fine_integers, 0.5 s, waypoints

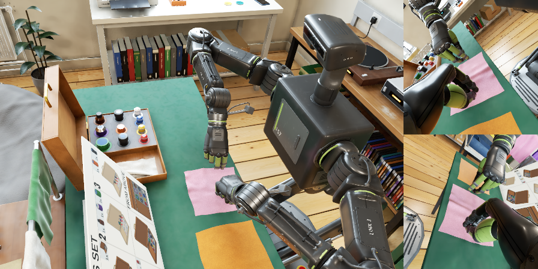R 303 -31 818, -1 7 -100, 31 95 7, 0, tips 15 47 122, 25 50 126, 5 47 123, -11 44 55, -22 43 50. L 316 109 818, 0 -9 -100, 2 100 -9, 0, tips 15 -44 122, 24 -51 126, 4 -49 125, -10 -43 57, -22 -41 52. Base. Camera 633 610 1635, -27 -67 -69, -95 30 8
30298,-3058,81837,-4824,-30790,-1101,0,1549,4658,12167,2458,5039,12550,490,4667,12313,-1051,4367,5456,-2238,4287,4962,31556,10939,81777,337,31338,-1490,0,1504,-4422,12236,2435,-5148,12581,436,-4925,12492,-1013,-4279,5660,-2184,-4137,5154,0,0,0

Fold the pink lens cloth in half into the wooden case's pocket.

28817,-2786,81765,-5377,-30609,-1195,0,1448,4328,12282,2411,4941,12551,538,4875,12519,-1030,4156,5908,-2133,4078,5310,30232,11059,81772,95,31389,-1647,0,1445,-4393,12239,2387,-4973,12507,444,-5038,12543,-1003,-4190,6024,-2092,-4080,5383,18,1,0
